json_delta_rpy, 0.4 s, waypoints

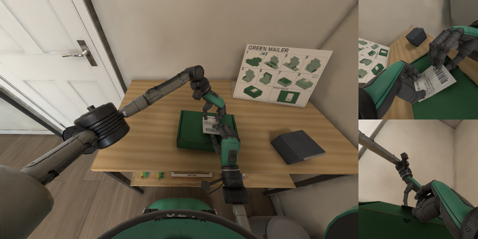R 393 -138 112, 92 23 -31, 36 -22 90, 24, tips 13 26 124, 21 64 125, 5 65 125, -13 65 121, -27 66 109. L 477 -145 95, -12 1 -99, 11 99 0, 34, tips 15 -21 125, 21 -71 125, 4 -69 124, -12 -73 121, -27 -75 109. Base. Head 1 45. Camera 120 2 518, 63 1 -77, 1 -100 0

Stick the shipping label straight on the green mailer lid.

{"right": {"position": {"x": 3.3, "y": 0.0, "z": -0.3}, "rotation": {"roll": 0.1, "pitch": 0.1, "yaw": 0.0}, "thumb": {"thumb_x": 4.3, "thumb_y": 0.4, "thumb_z": 0.9}, "index": {"index_x": 0.0, "index_y": 0.9, "index_z": -0.2}, "middle": {"middle_x": 0.0, "middle_y": 0.2, "middle_z": -0.3}, "ring": {"ring_x": 0.0, "ring_y": 0.1, "ring_z": 0.0}, "little": {"little_x": -0.8, "little_y": 1.0, "little_z": 0.0}}, "left": {"position": {"x": -12.2, "y": 3.5, "z": -9.2}, "rotation": {"roll": 0.6, "pitch": 0.6, "yaw": 0.2}, "grip": 0.38, "thumb": {"thumb_x": -1.0, "thumb_y": -2.0, "thumb_z": -1.0}, "index": {"index_x": 0.0, "index_y": -0.2, "index_z": 0.0}, "middle": {"middle_x": -0.5, "middle_y": -8.3, "middle_z": 4.2}, "ring": {"ring_x": 0.0, "ring_y": -0.6, "ring_z": 0.0}, "little": {"little_x": 0.0, "little_y": 0.1, "little_z": 0.0}}, "base": {"forward": 0.1, "left": -0.1, "turn_left": 0.0}, "head": {"pan": -0.1, "tilt": 0.0}}
